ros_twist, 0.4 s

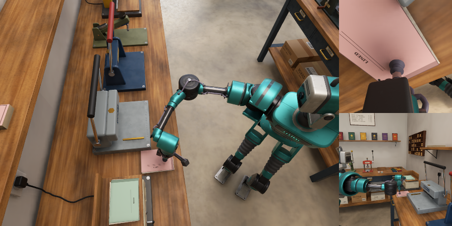R 472 -375 9, 7 -8 -99, -94 -35 -4, 0. Camera 728 -158 959, -42 -32 -85, -63 78 2

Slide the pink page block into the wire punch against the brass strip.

twist: {linear: {x: 0.005, y: 0.012, z: 0.115}, angular: {x: 0.00, y: 0.00, z: 0.00}}
gripper: {position: 0.000}
